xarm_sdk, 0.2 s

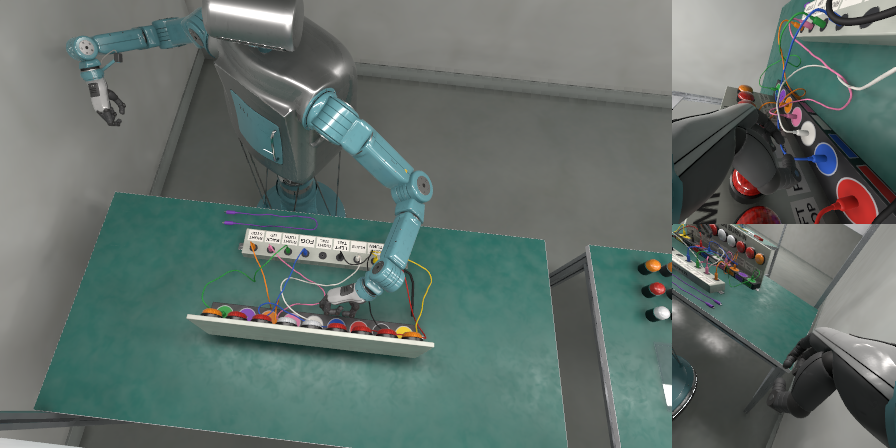R 363 -403 190, -16 20 -97, 77 64 0, 10, tips 18 29 107, 18 65 108, 7 44 74. L 356 532 119, 41 25 -87, -58 82 -3, 10, tips 18 -29 106, 18 -65 107, 6 -44 74. Base. Camera 570 666 1293, -33 -25 -91, -67 74 3
right.set_servo_cartesian([362.8, -402.7, 190.3, 180.0, -14.7, 129.7])
right.set_gripper_position(86)
right.move_thumb(17.7, 29.4, 106.6)
right.move_index(17.8, 64.6, 107.6)
right.move_middle(6.5, 43.6, 74.4)
left.set_servo_cartesian([356.3, 532.2, 119.4, -177.8, 29.0, -143.7])
left.set_gripper_position(91)
left.move_thumb(17.7, -29.2, 106.4)
left.move_index(17.8, -65.0, 107.4)
left.move_middle(6.4, -43.9, 74.2)
base.move(0.0, 0.0, 0.0)

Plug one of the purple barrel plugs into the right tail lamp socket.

right.set_servo_cartesian([362.6, -402.9, 190.1, 179.9, -14.7, 129.7])
right.set_gripper_position(85)
right.move_thumb(17.7, 28.8, 106.5)
right.move_index(17.8, 64.4, 107.7)
right.move_middle(6.5, 43.7, 74.6)
left.set_servo_cartesian([358.2, 533.7, 141.6, -179.4, 22.6, -144.5])
left.set_gripper_position(87)
left.move_thumb(17.6, -29.1, 105.9)
left.move_index(17.8, -64.8, 107.3)
left.move_middle(6.4, -43.9, 74.4)
base.move(0.1, 0.0, 0.0)
